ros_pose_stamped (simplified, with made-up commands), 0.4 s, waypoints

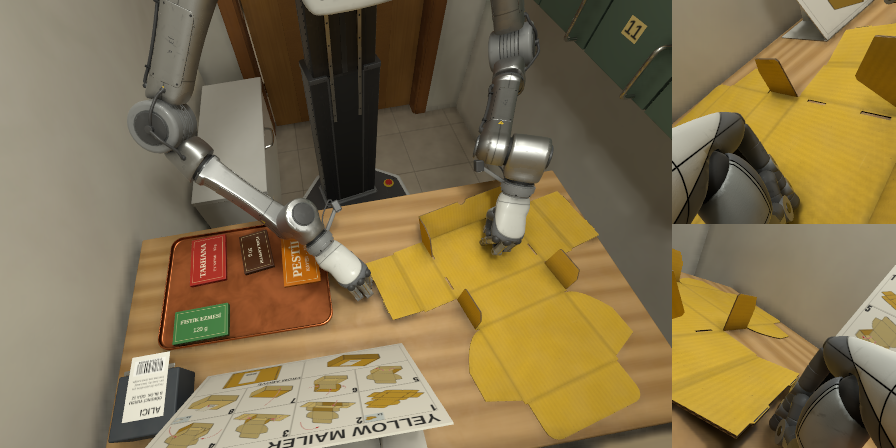R 549 -170 13, 25 28 -93, 89 30 34, 0, tips 22 47 87, 19 50 134, 7 47 80, -11 43 72. L 545 140 15, -7 -6 -100, -90 44 4, 0, tips 22 -47 87, 19 -47 133, 6 -47 81, -11 -43 71. Base. Camera 807 -281 751, -52 11 -85, 32 94 -7
right_pose: {position: {x: 0.5487, y: -0.1701, z: 0.0131}, orientation: {x: 0.558, y: 0.807, z: 0.192, w: 0.024}}
right_gripper: {position: 0.0000}
right_thumb: {thumb_x: 0.0224, thumb_y: 0.0473, thumb_z: 0.0868}
right_index: {index_x: 0.0189, index_y: 0.0505, index_z: 0.1341}
right_middle: {middle_x: 0.0065, middle_y: 0.0472, middle_z: 0.0805}
right_ring: {ring_x: -0.0109, ring_y: 0.0430, ring_z: 0.0716}
left_pose: {position: {x: 0.5448, y: 0.1402, z: 0.0151}, orientation: {x: 0.529, y: -0.847, z: 0.007, w: 0.048}}
left_gripper: {position: 0.0000}
left_thumb: {thumb_x: 0.0223, thumb_y: -0.0468, thumb_z: 0.0869}
left_index: {index_x: 0.0195, index_y: -0.0470, index_z: 0.1328}
left_middle: {middle_x: 0.0062, middle_y: -0.0467, middle_z: 0.0808}
left_ring: {ring_x: -0.0111, ring_y: -0.0434, ring_z: 0.0714}
base: {forward: 0.0000, left: 0.0000, turn_left: 0.000}

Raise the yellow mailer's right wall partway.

right_pose: {position: {x: 0.5528, y: -0.1605, z: 0.0132}, orientation: {x: 0.558, y: 0.807, z: 0.191, w: 0.023}}
right_thumb: {thumb_x: 0.0222, thumb_y: 0.0480, thumb_z: 0.0874}
right_index: {index_x: 0.0187, index_y: 0.0513, index_z: 0.1347}
right_middle: {middle_x: 0.0062, middle_y: 0.0469, middle_z: 0.0800}
right_ring: {ring_x: -0.0109, ring_y: 0.0430, ring_z: 0.0715}
left_pose: {position: {x: 0.5402, y: 0.1419, z: 0.0028}, orientation: {x: 0.530, y: -0.847, z: 0.001, w: 0.050}}
left_thumb: {thumb_x: 0.0224, thumb_y: -0.0479, thumb_z: 0.0868}
left_index: {index_x: 0.0168, index_y: -0.0597, index_z: 0.1369}
left_ring: {ring_x: -0.0111, ring_y: -0.0433, ring_z: 0.0719}
base: {forward: 0.0002, left: -0.0001, turn_left: 0.000}
